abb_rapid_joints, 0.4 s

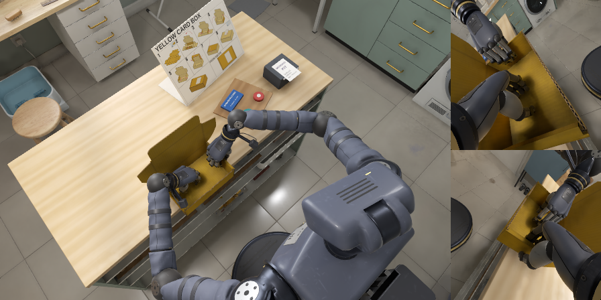R joints 55 28 -64 86 83 -70 -46, 515 -46 902, 0 -5 -100, -3 100 -5, 14, tips 15 32 123, 18 61 123, 5 61 122, -12 62 120, -27 64 109. L joints 41 30 -44 86 75 -77 -53, 525 112 878, 1 3 -100, -6 100 2, 37, tips 15 -21 125, 22 -73 125, 3 -73 125, -12 -73 122, -27 -75 109. Torso joints 749. Base. Camera 124 260 2025, 34 -28 -90, -66 -75 -1
T_ROB_R: MoveAbsJ [55.2,28.1,-64.1,86.1,82.7,-69.9,-45.5], vmax, fine, tool0;
T_ROB_R: g_MoveTo 14.2;
T_ROB_R: Set_thumb [15.5,31.6,122.9];
T_ROB_R: Set_index [18.4,60.6,123.4];
T_ROB_R: Set_middle [4.9,61.0,122.5];
T_ROB_R: Set_ring [-12.1,62.0,119.9];
T_ROB_R: Set_little [-27.3,63.6,108.6];
T_ROB_L: MoveAbsJ [41.1,29.6,-44.0,85.6,75.2,-77.1,-53.0], vmax, fine, tool0;
T_ROB_L: g_MoveTo 36.7;
T_ROB_L: Set_thumb [15.0,-21.2,124.5];
T_ROB_L: Set_index [21.7,-73.0,125.2];
T_ROB_L: Set_middle [3.5,-72.8,125.0];
T_ROB_L: Set_ring [-12.5,-73.3,121.8];
T_ROB_L: Set_little [-27.4,-75.2,109.1];
Set_torso [748.7];
Set_base [0.0,0.0,0.0];

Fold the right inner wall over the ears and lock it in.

T_ROB_R: MoveAbsJ [58.1,30.1,-60.1,88.3,87.1,-73.2,-44.0], vmax, fine, tool0;
T_ROB_R: g_MoveTo 30.6;
T_ROB_R: Set_thumb [15.5,23.6,124.0];
T_ROB_R: Set_index [20.6,69.9,124.8];
T_ROB_R: Set_middle [3.9,68.8,124.9];
T_ROB_R: Set_ring [-12.1,69.6,121.1];
T_ROB_R: Set_little [-27.3,72.3,109.6];
T_ROB_L: MoveAbsJ [40.9,29.1,-45.0,84.4,73.8,-76.8,-53.3], vmax, fine, tool0;
T_ROB_L: g_MoveTo 43.0;
T_ROB_L: Set_thumb [15.1,-21.1,124.5];
T_ROB_L: Set_index [22.0,-84.9,126.4];
T_ROB_L: Set_ring [-12.5,-73.2,121.8];
T_ROB_L: Set_little [-27.4,-75.3,109.3];
